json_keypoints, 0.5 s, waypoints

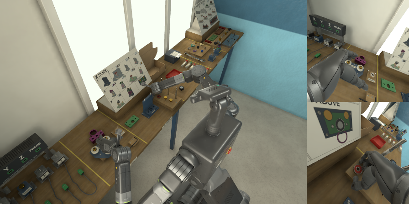R 606 -237 27, 17 8 -98, 43 -90 1, 30, tips 16 16 107, 16 78 108, 6 44 75, -10 40 66, -21 39 60. L 441 302 214, 49 -59 -64, -77 -64 0, 96, tips 15 12 123, 21 -106 124, 4 -106 125, -13 -107 122, -28 -104 102. Base. Camera -135 552 1145, 46 -48 -74, -74 -67 -2
{"right": {"points": [584.6, -245.8, 144.9, 595.1, -214.1, 27.0, 616.2, -259.0, 27.2], "thumb": [15.8, 16.1, 106.8], "index": [16.1, 77.7, 107.6], "middle": [5.9, 43.8, 74.6], "ring": [-9.8, 40.1, 66.2], "little": [-20.9, 38.7, 60.0]}, "left": {"points": [382.3, 372.9, 290.9, 396.6, 265.0, 213.9, 485.5, 339.5, 213.5], "thumb": [15.0, 12.0, 123.1], "index": [21.1, -105.7, 124.2], "middle": [4.0, -106.2, 125.3], "ring": [-12.6, -106.9, 121.5], "little": [-28.2, -104.4, 102.2]}, "base": [0.0, 0.0, 0.000]}

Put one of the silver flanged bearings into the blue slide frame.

{"right": {"points": [582.7, -245.2, 142.0, 595.8, -218.1, 24.1, 612.9, -254.8, 24.5], "thumb": [17.1, 22.5, 106.6], "index": [17.3, 70.2, 107.7], "middle": [5.9, 43.8, 74.8], "ring": [-9.8, 40.2, 66.7], "little": [-21.4, 38.7, 59.7]}, "left": {"points": [382.0, 373.1, 291.1, 396.4, 265.2, 214.1, 485.3, 339.7, 213.8]}, "base": [0.7, -0.2, -0.001]}
